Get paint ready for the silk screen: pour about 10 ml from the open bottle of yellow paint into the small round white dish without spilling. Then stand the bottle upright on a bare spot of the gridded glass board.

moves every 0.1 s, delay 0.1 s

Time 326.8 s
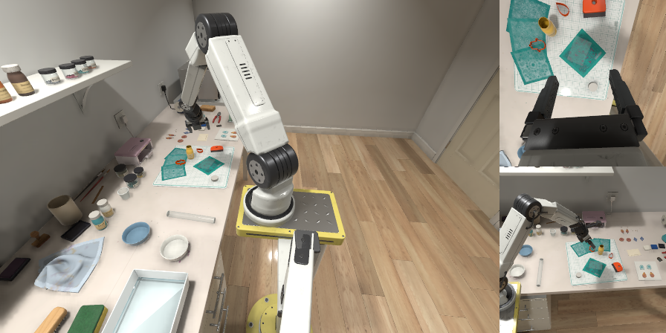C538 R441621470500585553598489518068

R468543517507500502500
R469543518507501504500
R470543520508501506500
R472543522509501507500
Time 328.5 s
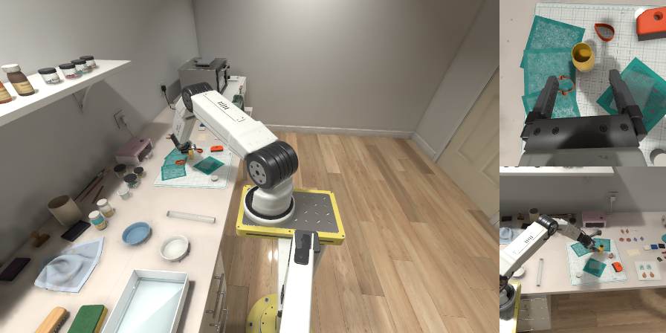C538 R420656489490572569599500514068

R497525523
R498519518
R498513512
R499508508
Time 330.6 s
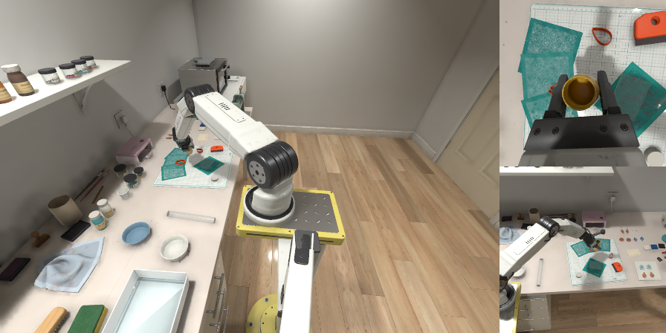C538 R421652486494578562599497513038

R510491445491499496500
R510495445492499495500
R510498444492499495500
R510499444493499495500
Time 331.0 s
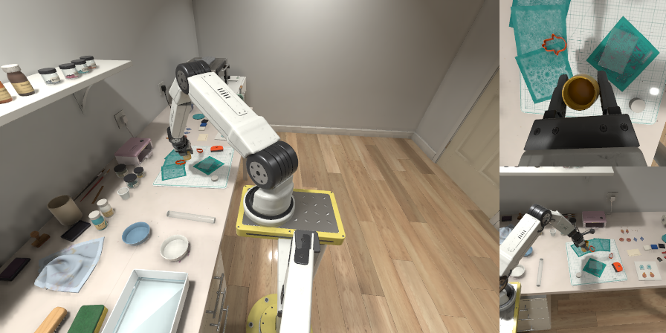C538 R425648467497584554599493515038

R510500444493499496500
R510502445493499496500
R510503445494499495500
R511503445495499495500
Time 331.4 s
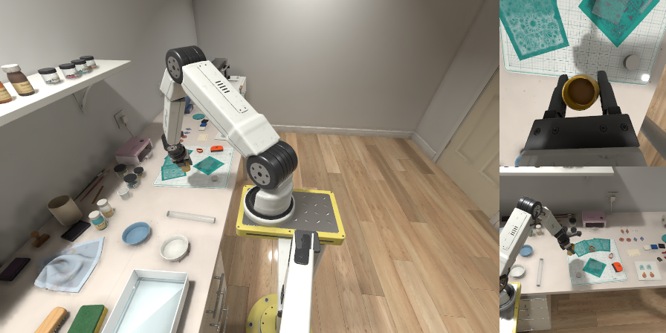C538 R429648440503589545598488518038

R510503445495498495500
R510504445495498495500
R510504446496497494500
R511504446497497494500
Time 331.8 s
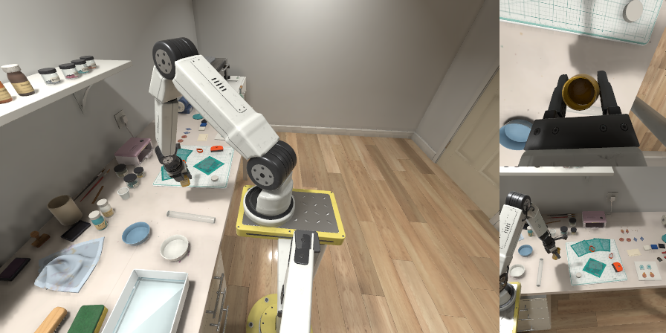C538 R433649420508592539596483521038

R510504446497496495500
R510505446498495495500
R510505447499494495500
R510505447500493495500
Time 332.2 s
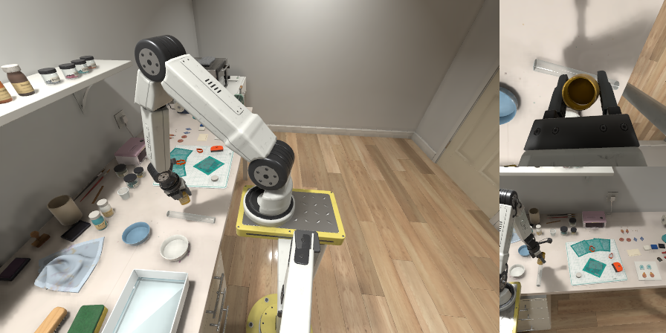C538 R438651394513592537593475528038

R510505447500493495500
R510505448501492496500
R509505453501492497500
R507505458501492497500
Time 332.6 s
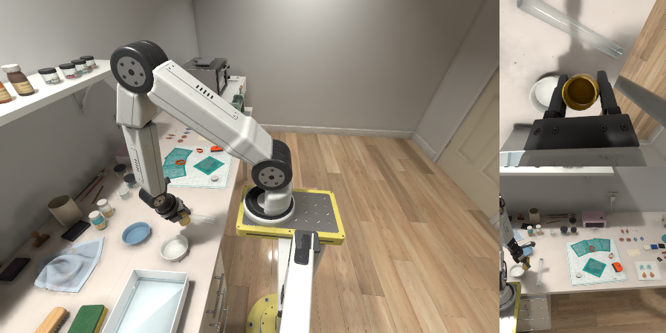C538 R442653371515591540587469538038

R506504467501494498500
R504503476502495499500
R502502487
hold
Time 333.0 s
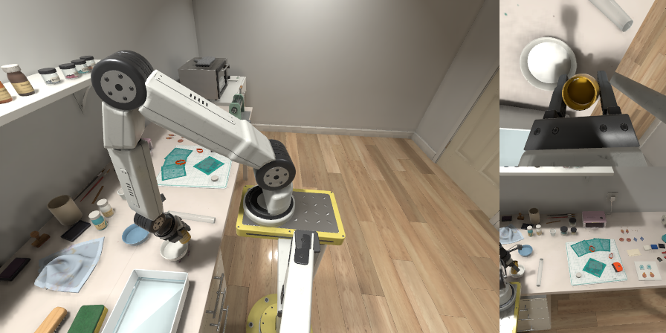C538 R445655359513589543583466545038

hold
R500500500
hold
hold
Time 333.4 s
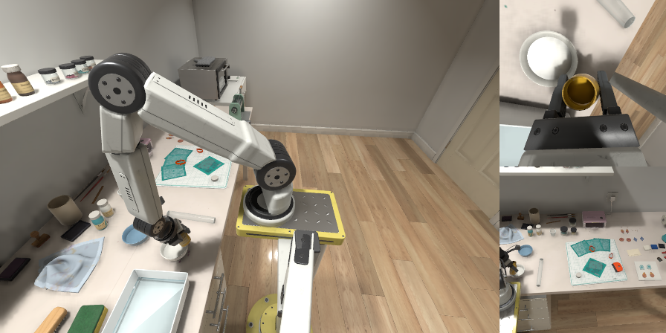C538 R445655358513589543583466545038

hold
hold
hold
R500501499498500496500
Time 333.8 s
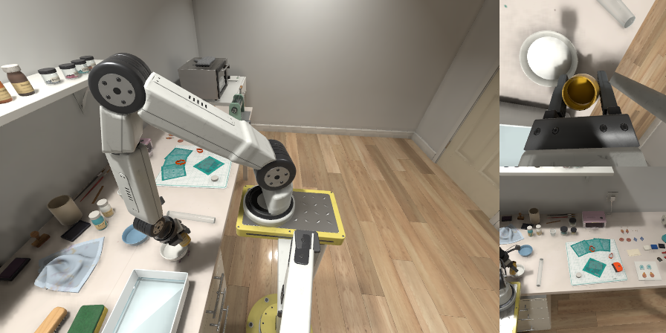C538 R445655358513589543583466545038

R501503499495500492500
R502505499494500488500
R502505498493500485500
R502505496492500483500
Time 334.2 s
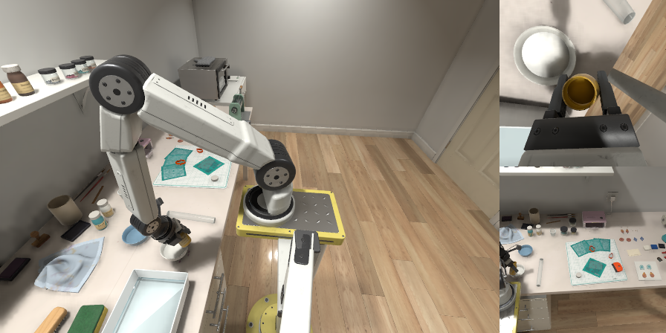C538 R445657358525589537578458547038

R502505496491500483500
R502504495491499483500
R502504495491499483500
R502503496492500483500
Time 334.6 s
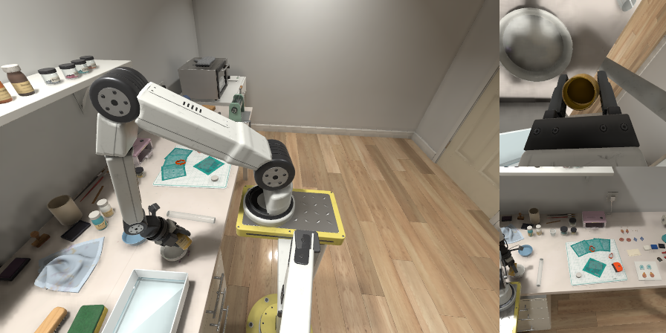C538 R446658356544585528567448553038

R502503497492500483500
R501502497491500483500
R500502498491500483500
R500501500492500484500
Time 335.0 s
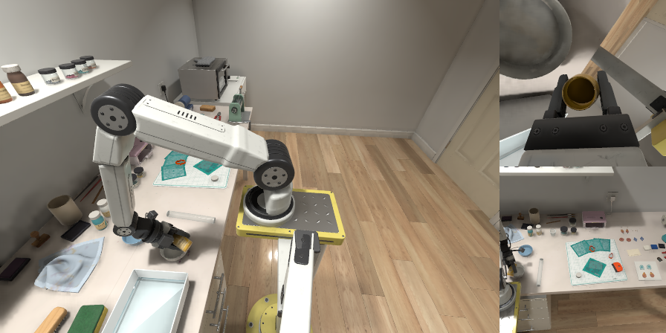C538 R447660354567572516551439561038

R500501500492500484500
R500501500492500483500
R500501500492500483500
R500500501493500485500
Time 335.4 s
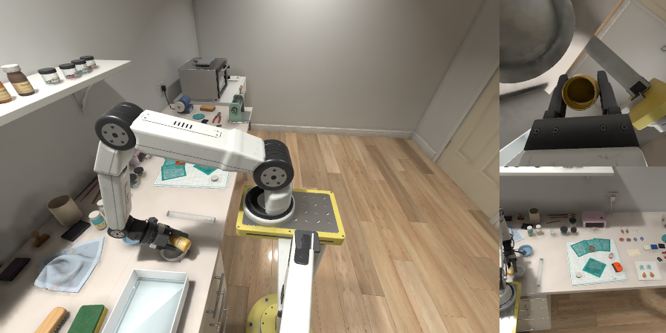C538 R447660354581558510537436567038

R499499501493500486500
R499498501494499488500
R499498500496499491500
R500498500498500495500
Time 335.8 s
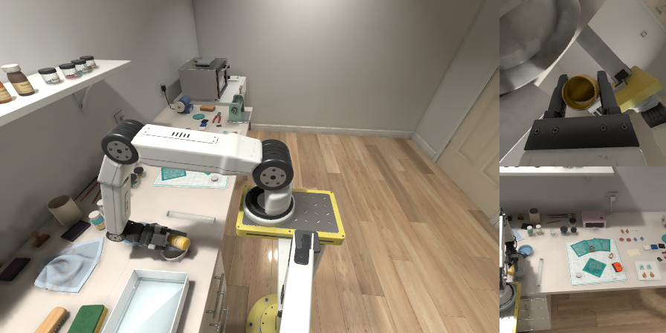C538 R446660355592539505523437575038

R500499500
hold
hold
hold
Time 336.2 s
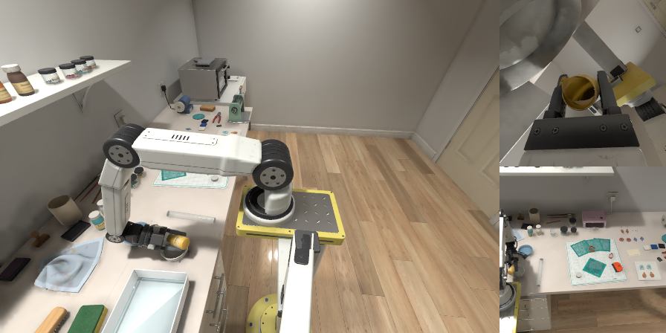C538 R446659355593536504521438575038

R500500501500500499500
hold
R500500501500500499500
hold
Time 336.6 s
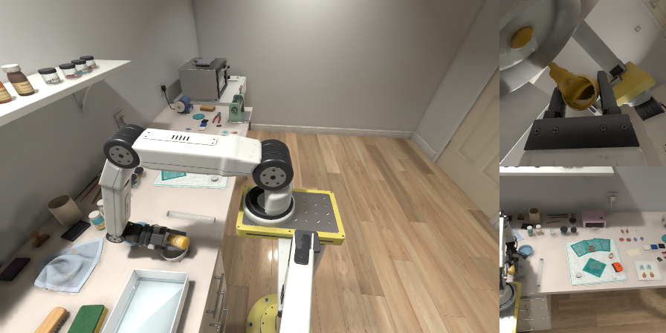C538 R446659355593535504520437575038

hold
hold
hold
hold
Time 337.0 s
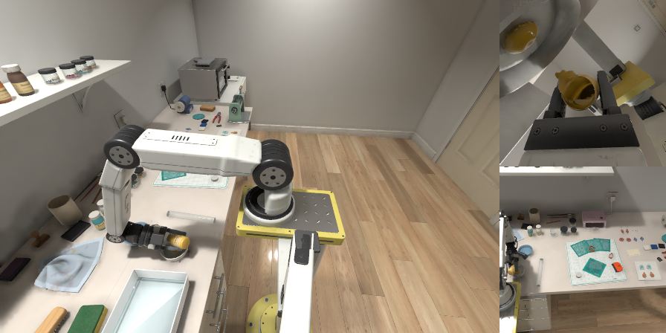C538 R446659355594535504520437575038

hold
hold
hold
hold
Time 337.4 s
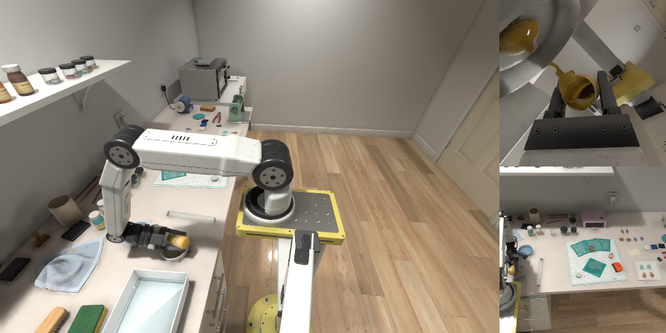C538 R446659355594535504520437575038

hold
hold
hold
hold
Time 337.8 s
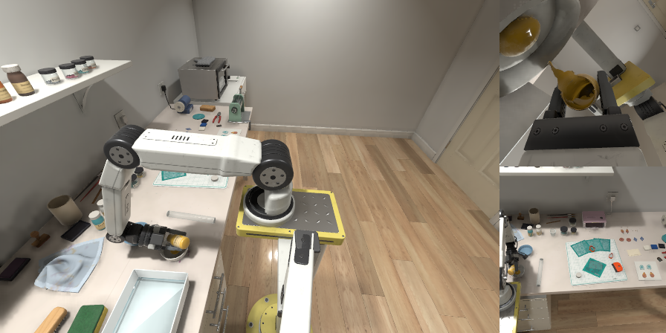C538 R446659355594535504520437575038

hold
hold
hold
hold
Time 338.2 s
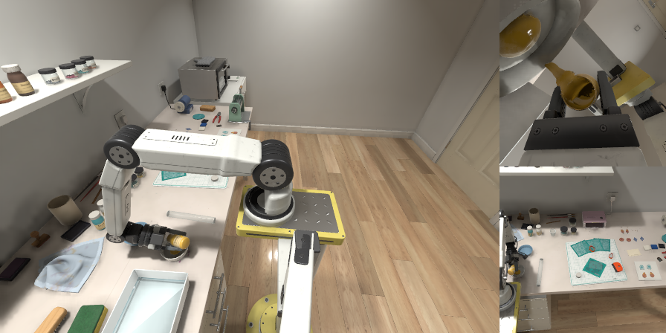C538 R446659355594535504520437575038

hold
hold
hold
hold
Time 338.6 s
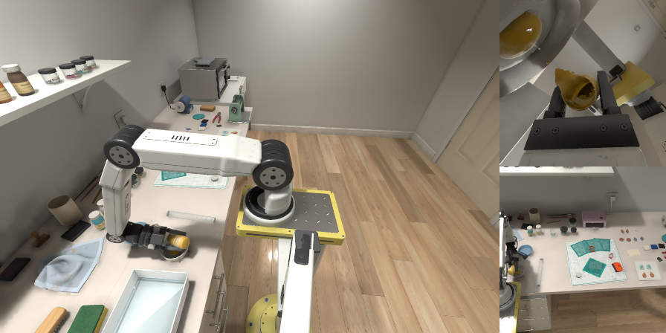C538 R446659355594535504520437575038

hold
R501501499503500507500
R502503499506500514500
R501502499508500517500
